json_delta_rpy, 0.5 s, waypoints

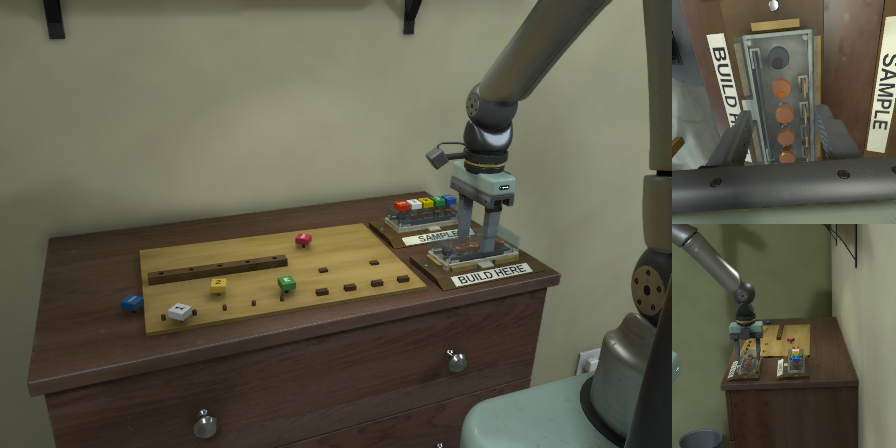R 439 -19 50, 0 1 -100, 100 2 0, 58. Base. Camera -296 517 433, 86 -33 -38, -35 -94 2

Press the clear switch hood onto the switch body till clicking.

{"arm": {"position": {"x": 0.0, "y": 0.1, "z": -14.5}, "rotation": {"roll": 0.0, "pitch": -0.2, "yaw": -0.8}, "grip": 0.37}, "base": {"forward": -0.3, "left": 0.0, "turn_left": 0.0}}
